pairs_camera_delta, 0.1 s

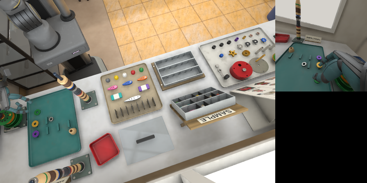R -482 67 624, 55 36 76, -13 93 -34, 15, tips 13 20 105, 12 59 105, 6 36 62. Base. Camera 1419, -6 -35 -93

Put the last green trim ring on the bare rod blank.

position x=-26 y=+14 z=+26 rotation rx=-0.1 ry=+2.4 rz=+6.6 grip=-1 thumb thumb_x=+0 thumb_y=+0 thumb_z=+0 index index_x=+0 index_y=+0 index_z=+0 middle middle_x=+0 middle_y=+0 middle_z=+0 | base forward=+0 left=+0 turn_left=+0.0
